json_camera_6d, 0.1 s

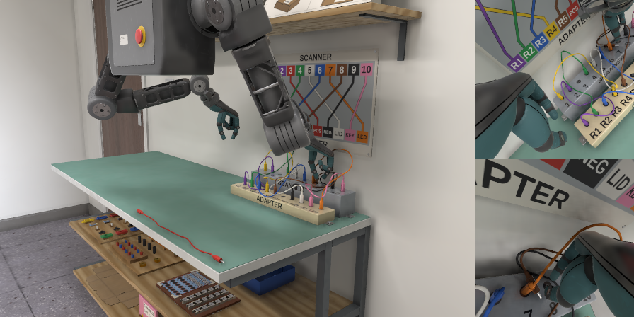R 286 59 1377, -1 98 20, 100 1 -3, 3, tips 15 34 124, 16 60 125, 6 43 74, -10 40 64. L -35 -85 1502, 0 98 20, -92 8 -39, 12, tips 15 -28 124, 15 -66 125, 6 -43 74, -10 -40 66. Base. Camera 444, 0 -98 -20
{"right": {"position": [0.286, 0.059, 1.377], "rotation": [0.027, -0.198, 0.980, 1.000, 0.014, -0.025], "gripper": 0.003, "thumb": [0.015, 0.034, 0.124], "index": [0.016, 0.060, 0.125], "middle": [0.006, 0.043, 0.074], "ring": [-0.010, 0.040, 0.064]}, "left": {"position": [-0.035, -0.085, 1.502], "rotation": [0.398, 0.180, -0.900, -0.917, 0.077, -0.390], "gripper": 0.012, "thumb": [0.015, -0.028, 0.124], "index": [0.015, -0.066, 0.125], "middle": [0.006, -0.043, 0.074], "ring": [-0.010, -0.040, 0.066]}, "base": [0.000, 0.000, 0.000]}

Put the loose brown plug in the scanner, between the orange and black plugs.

{"right": {"position": [0.286, 0.052, 1.383], "rotation": [-0.025, -0.198, 0.980, 1.000, 0.004, 0.026], "gripper": 0.007, "thumb": [0.015, 0.031, 0.124], "index": [0.016, 0.062, 0.125], "middle": [0.006, 0.044, 0.075], "ring": [-0.010, 0.040, 0.066]}, "left": {"position": [-0.035, -0.085, 1.503], "rotation": [0.398, 0.180, -0.900, -0.917, 0.078, -0.390], "gripper": 0.012, "thumb": [0.015, -0.028, 0.124], "index": [0.015, -0.066, 0.125], "middle": [0.006, -0.043, 0.074], "ring": [-0.010, -0.041, 0.066]}, "base": [0.000, 0.000, 0.000]}
